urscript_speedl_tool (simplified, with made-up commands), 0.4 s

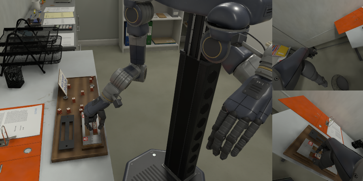R -145 661 750, 2 100 0, -98 2 -20, 9, tips 15 29 124, 15 65 126, 7 42 71, -10 40 65, -21 38 58. L 215 350 384, 0 100 0, 80 0 60, 96, tips 15 12 123, 21 -106 124, 4 -106 125, -13 -107 122, -28 -104 102. Base. Camera 1461, 2 54 84, 100 -4 0

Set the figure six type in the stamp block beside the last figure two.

right: speedl(in_tool([-0.097, 0.003, -0.043, -0.01, -0.01, -0.39]), a=5)
right: rq_move(228)
right: set_thumb([0.000, 0.000, 0.000])
right: set_index([0.000, 0.000, 0.000])
right: set_middle([-0.002, 0.000, 0.004])
right: set_ring([0.000, 0.000, 0.000])
right: set_little([-0.001, 0.003, 0.005])
left: speedl(in_tool([0.000, 0.000, 0.000, 0.00, 0.00, 0.00]), a=5)
left: rq_move(0)
left: set_thumb([0.000, 0.000, 0.000])
left: set_index([0.000, 0.000, 0.000])
left: set_middle([0.000, 0.000, 0.000])
left: set_ring([0.000, 0.000, 0.000])
left: set_little([0.000, 0.000, 0.000])
set_base([0.000, 0.000, 0.000])
